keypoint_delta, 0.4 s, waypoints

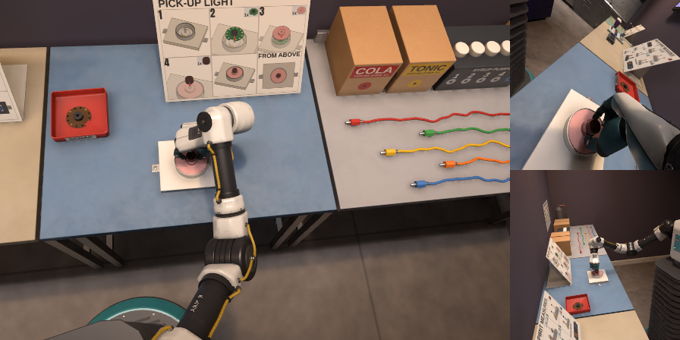R -54 1006 428, 0 100 1, -100 0 -3, 19, tips 15 23 124, 15 70 126, 6 43 74, -10 40 66, -21 40 59. Base. Camera 1075, 11 92 36, 99 -12 0

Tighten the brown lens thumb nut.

R500499500499500504500500491t500500500i500499500m500500500r500500499l500499501 B500500500
